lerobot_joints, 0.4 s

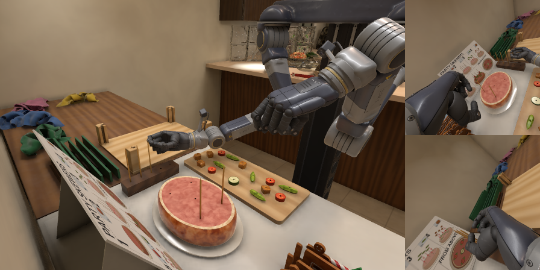R joints -60 29 96 74 137 -19 -77, 623 -274 131, 97 24 3, 24 -97 0, 4, tips 18 33 106, 18 61 108, 6 44 74, -10 40 66, -22 39 59. L joints -6 48 14 93 27 -105 -23, 559 109 283, 4 -24 -97, -81 56 -18, 14, tips 17 -27 106, 17 -68 108, 6 -44 75, -10 -40 66, -21 -39 60. Torso joints 619. Base. Camera 965 328 489, -62 -66 -43, -73 68 1
{"right_j1.pos": -60.1, "right_j2.pos": 29.5, "right_j3.pos": 95.9, "right_j4.pos": 74.3, "right_j5.pos": 136.7, "right_j6.pos": -18.5, "right_j7.pos": -76.6, "right_grip.pos": 5, "right_thumb_x.pos": 17.9, "right_thumb_y.pos": 33.1, "right_thumb_z.pos": 106.0, "right_index_x.pos": 18.1, "right_index_y.pos": 61.2, "right_index_z.pos": 108.2, "right_middle_x.pos": 6.5, "right_middle_y.pos": 43.8, "right_middle_z.pos": 73.8, "right_ring_x.pos": -10.2, "right_ring_y.pos": 40.0, "right_ring_z.pos": 66.0, "right_little_x.pos": -21.5, "right_little_y.pos": 39.1, "right_little_z.pos": 59.4, "left_j1.pos": -6.2, "left_j2.pos": 47.9, "left_j3.pos": 13.6, "left_j4.pos": 92.7, "left_j5.pos": 26.5, "left_j6.pos": -104.9, "left_j7.pos": -23.0, "left_grip.pos": 15, "left_thumb_x.pos": 17.1, "left_thumb_y.pos": -26.6, "left_thumb_z.pos": 106.0, "left_index_x.pos": 17.3, "left_index_y.pos": -67.7, "left_index_z.pos": 107.7, "left_middle_x.pos": 6.2, "left_middle_y.pos": -43.6, "left_middle_z.pos": 74.5, "left_ring_x.pos": -9.7, "left_ring_y.pos": -40.2, "left_ring_z.pos": 65.6, "left_little_x.pos": -21.4, "left_little_y.pos": -39.1, "left_little_z.pos": 59.8, "t1.pos": 619.3, "forward.pos": 0.0, "left.pos": 0.0, "turn_left.pos": 0.0}

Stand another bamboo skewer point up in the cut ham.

{"right_j1.pos": -56.1, "right_j2.pos": 31.6, "right_j3.pos": 92.9, "right_j4.pos": 72.2, "right_j5.pos": 135.3, "right_j6.pos": -18.5, "right_j7.pos": -77.4, "right_grip.pos": 5, "right_thumb_x.pos": 18.0, "right_thumb_y.pos": 33.2, "right_thumb_z.pos": 106.0, "right_index_x.pos": 18.1, "right_index_y.pos": 61.1, "right_index_z.pos": 108.1, "right_middle_x.pos": 5.7, "right_middle_y.pos": 44.0, "right_middle_z.pos": 73.9, "right_ring_x.pos": -10.3, "right_ring_y.pos": 40.0, "right_ring_z.pos": 65.8, "right_little_x.pos": -20.8, "right_little_y.pos": 39.3, "right_little_z.pos": 58.8, "left_j1.pos": -6.2, "left_j2.pos": 47.9, "left_j3.pos": 13.6, "left_j4.pos": 92.7, "left_j5.pos": 26.5, "left_j6.pos": -104.8, "left_j7.pos": -23.0, "left_grip.pos": 15, "left_thumb_x.pos": 17.1, "left_thumb_y.pos": -26.5, "left_thumb_z.pos": 106.0, "left_index_x.pos": 16.6, "left_index_y.pos": -67.4, "left_index_z.pos": 107.8, "left_middle_x.pos": 6.2, "left_middle_y.pos": -43.7, "left_middle_z.pos": 74.7, "left_ring_x.pos": -9.7, "left_ring_y.pos": -40.2, "left_ring_z.pos": 65.4, "left_little_x.pos": -21.2, "left_little_y.pos": -39.1, "left_little_z.pos": 60.0, "t1.pos": 619.3, "forward.pos": -0.2, "left.pos": -0.1, "turn_left.pos": 0.0}
